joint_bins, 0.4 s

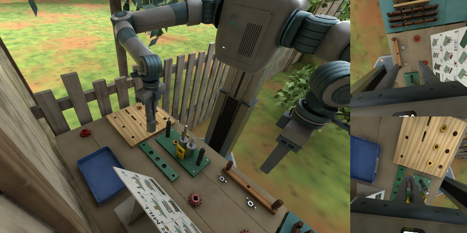R joints 78 32 -97 111 -105 82 -17, 530 -117 166, 0 0 -100, -99 -15 0, 16. L joints 87 72 -88 129 89 -90 -32, 448 369 295, 0 0 -100, 100 0 0, 70. Torso joints 875. Base. Camera 869 351 683, -55 -51 -66, -73 68 9

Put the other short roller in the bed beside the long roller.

129 100 130 150 128 139 162 0 128 128 128 128 128 128 128 140 128 128 128 128
